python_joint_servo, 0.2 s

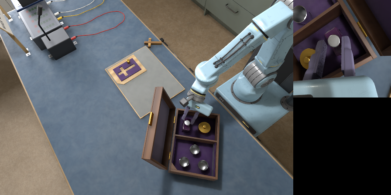R joints 10 4 -1 130 -94 -29 -97, 507 -11 92, 67 28 -69, 39 -92 1, 27. Torso joints 348. Camera 760 185 890, -20 -41 -89, -83 56 -7
arm.servo_j([0.182, 0.066, -0.021, 2.273, -1.635, -0.498, -1.684])
arm.gripper.move(0.027)
torso.move(0.348)

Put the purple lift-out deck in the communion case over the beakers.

arm.servo_j([0.236, 0.022, -0.072, 2.273, -1.727, -0.599, -1.605])
arm.gripper.move(0.045)
